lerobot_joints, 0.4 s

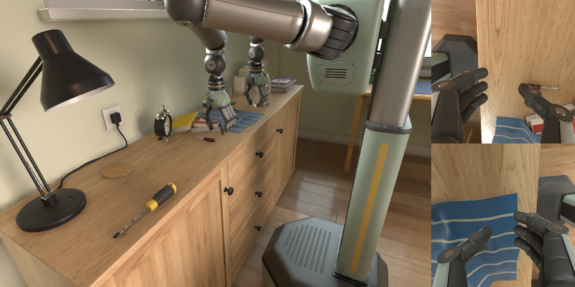R joints 113 41 -124 124 -65 4 -11, 435 -202 299, 0 1 -100, -100 1 0, 33, tips 0 -27 144, 23 24 147, 0 24 147, -23 24 147. L joints 111 43 -118 126 -71 5 -10, 421 202 313, -1 1 -100, 100 0 -1, 47, tips 0 33 145, 23 -31 146, 0 -32 146, -23 -32 146. Torso joints 693. Base. Camera -34 970 667, 47 -77 -43, -86 -50 -6
{"right_j1.pos": 113.4, "right_j2.pos": 41.1, "right_j3.pos": -124.4, "right_j4.pos": 123.8, "right_j5.pos": -64.7, "right_j6.pos": 4.2, "right_j7.pos": -11.0, "right_grip.pos": 26, "right_thumb_x.pos": 0.0, "right_thumb_y.pos": -26.6, "right_thumb_z.pos": 144.5, "right_index_x.pos": 23.0, "right_index_y.pos": 24.5, "right_index_z.pos": 146.7, "right_middle_x.pos": 0.0, "right_middle_y.pos": 24.5, "right_middle_z.pos": 146.7, "right_ring_x.pos": -23.0, "right_ring_y.pos": 24.5, "right_ring_z.pos": 146.7, "left_j1.pos": 111.0, "left_j2.pos": 42.9, "left_j3.pos": -117.9, "left_j4.pos": 126.2, "left_j5.pos": -71.0, "left_j6.pos": 4.9, "left_j7.pos": -9.8, "left_grip.pos": 37, "left_thumb_x.pos": 0.0, "left_thumb_y.pos": 33.2, "left_thumb_z.pos": 144.9, "left_index_x.pos": 23.0, "left_index_y.pos": -31.4, "left_index_z.pos": 146.4, "left_middle_x.pos": 0.0, "left_middle_y.pos": -31.6, "left_middle_z.pos": 146.5, "left_ring_x.pos": -23.0, "left_ring_y.pos": -31.8, "left_ring_z.pos": 146.5, "t1.pos": 692.6, "forward.pos": 0.0, "left.pos": 0.0, "turn_left.pos": 0.0}

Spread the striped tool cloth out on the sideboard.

{"right_j1.pos": 113.3, "right_j2.pos": 41.2, "right_j3.pos": -124.4, "right_j4.pos": 123.8, "right_j5.pos": -64.6, "right_j6.pos": 4.1, "right_j7.pos": -11.1, "right_grip.pos": 27, "right_thumb_x.pos": 0.0, "right_thumb_y.pos": -27.0, "right_thumb_z.pos": 144.5, "right_index_x.pos": 23.0, "right_index_y.pos": 24.8, "right_index_z.pos": 146.8, "right_middle_x.pos": 0.0, "right_middle_y.pos": 24.8, "right_middle_z.pos": 146.8, "right_ring_x.pos": -23.0, "right_ring_y.pos": 24.8, "right_ring_z.pos": 146.8, "left_j1.pos": 108.0, "left_j2.pos": 27.1, "left_j3.pos": -113.4, "left_j4.pos": 120.7, "left_j5.pos": -69.4, "left_j6.pos": 6.7, "left_j7.pos": 1.2, "left_grip.pos": 37, "left_thumb_x.pos": 0.0, "left_thumb_y.pos": 33.9, "left_thumb_z.pos": 144.8, "left_index_x.pos": 23.0, "left_index_y.pos": -31.5, "left_index_z.pos": 146.4, "left_middle_x.pos": 0.0, "left_middle_y.pos": -31.0, "left_middle_z.pos": 146.4, "left_ring_x.pos": -23.0, "left_ring_y.pos": -31.9, "left_ring_z.pos": 146.4, "t1.pos": 693.1, "forward.pos": 0.1, "left.pos": 0.0, "turn_left.pos": 0.0}
